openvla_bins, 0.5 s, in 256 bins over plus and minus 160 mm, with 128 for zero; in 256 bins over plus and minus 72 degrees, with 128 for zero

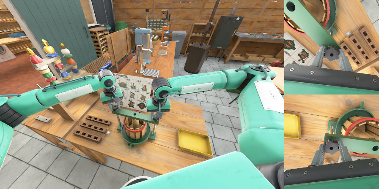R 79 126 535, 0 74 67, -100 2 -3, 35. L -168 81 589, 0 74 67, -92 26 -29, 35. Base. Camera 697, 0 -74 -67

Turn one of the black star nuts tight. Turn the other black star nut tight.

128 128 128 128 195 188 59 128 128 128 128 193 187 59 128 128 128
